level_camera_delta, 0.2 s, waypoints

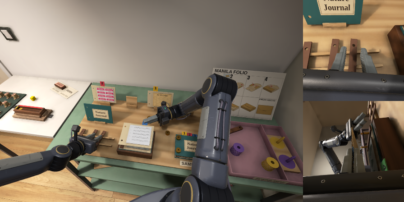R -29 597 442, -93 0 -38, 0 100 0, 2. L -280 647 385, 23 61 75, 96 -1 -29, 29. Base. Camera 712, 0 71 70, 100 0 0

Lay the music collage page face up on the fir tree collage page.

R498504502500500500499 L500502500 B500500500
